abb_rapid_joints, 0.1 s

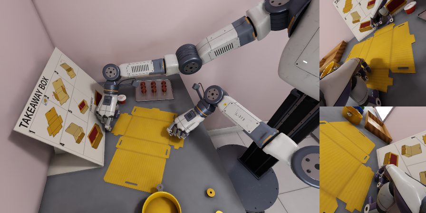R joints 48 26 4 34 55 -75 -78, 666 -406 0, 5 6 -100, 67 74 7, 32, tips 15 15 108, 16 79 109, 6 43 74, -10 41 66, -22 39 59. L joints 48 -11 -90 80 6 -84 83, 444 -211 0, 8 -1 -100, -98 16 -8, 32, tips 15 -15 108, 16 -79 109, 6 -44 74, -10 -40 66, -21 -39 59. Torso joints 719. Base. Camera 742 92 593, -37 -59 -72, -85 52 1
T_ROB_R: MoveAbsJ [47.8,25.9,3.8,34.0,54.6,-74.6,-78.5], vmax, fine, tool0;
T_ROB_R: g_MoveTo 31.7;
T_ROB_R: Set_thumb [15.4,14.7,107.7];
T_ROB_R: Set_index [15.6,79.3,109.0];
T_ROB_R: Set_middle [6.0,43.4,74.4];
T_ROB_R: Set_ring [-9.6,40.6,66.2];
T_ROB_R: Set_little [-21.6,38.7,59.4];
T_ROB_L: MoveAbsJ [47.6,-10.7,-89.7,79.6,6.5,-84.3,82.9], vmax, fine, tool0;
T_ROB_L: g_MoveTo 31.8;
T_ROB_L: Set_thumb [14.7,-14.7,107.8];
T_ROB_L: Set_index [16.0,-79.4,108.9];
T_ROB_L: Set_middle [6.0,-43.6,74.4];
T_ROB_L: Set_ring [-9.6,-40.2,66.1];
T_ROB_L: Set_little [-21.2,-39.3,59.4];
Set_torso [718.9];
Set_base [0.0,0.0,0.0];

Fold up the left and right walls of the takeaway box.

T_ROB_R: MoveAbsJ [45.9,25.8,4.1,36.9,54.8,-75.1,-77.1], vmax, fine, tool0;
T_ROB_R: g_MoveTo 32.0;
T_ROB_R: Set_thumb [15.0,14.0,108.1];
T_ROB_R: Set_index [15.1,79.4,109.0];
T_ROB_R: Set_middle [6.0,43.4,74.7];
T_ROB_R: Set_ring [-9.7,40.6,66.3];
T_ROB_R: Set_little [-21.3,39.3,58.8];
T_ROB_L: MoveAbsJ [47.7,-11.4,-89.6,77.9,6.5,-83.4,82.7], vmax, fine, tool0;
T_ROB_L: g_MoveTo 32.5;
T_ROB_L: Set_thumb [15.7,-14.4,108.4];
T_ROB_L: Set_index [15.9,-78.9,109.0];
T_ROB_L: Set_middle [6.0,-43.5,74.7];
T_ROB_L: Set_ring [-9.6,-40.1,66.4];
T_ROB_L: Set_little [-21.4,-39.4,58.7];
Set_base [0.1,-0.1,0.0];
